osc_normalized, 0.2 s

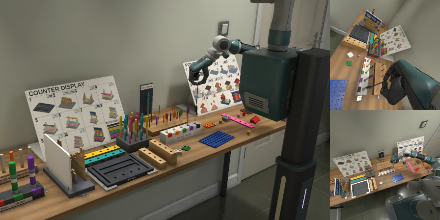R 491 -58 240, 2 1 -100, 42 91 2, 0, tips 17 38 106, 19 51 108, 6 44 71, -10 41 63, -22 40 56. Base. Camera -709 1152 785, 71 -60 -37, -64 -77 4

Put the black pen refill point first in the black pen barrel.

[0.000, -0.001, -0.073, 0.006, -0.011, 0.000, 1.00, 0.000, 0.000, 0.000, 0.000, 0.000, 0.000, 0.000, 0.000, 0.000, 0.000, 0.000, 0.000, 0.000, 0.000, 0.000, 0.000, 0.000, 0.000]
